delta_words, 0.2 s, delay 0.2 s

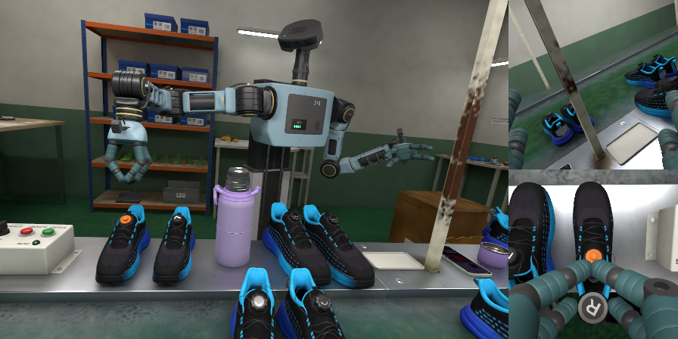R -299 185 643, 3 98 -18, -99 0 -13, 0, tips 19 -8 130, 19 5 130, -19 20 131, -19 -21 131. L 550 113 926, -33 6 -94, -88 33 34, 112, tips 19 66 131, 19 -66 131, -19 -66 131, -19 66 131. Base. Camera 399, 2 21 98, 100 -9 0

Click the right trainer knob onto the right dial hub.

R right 2 down 39 near 23t500502499i500497498m500494498r500506498 L right 0 tipaway 0
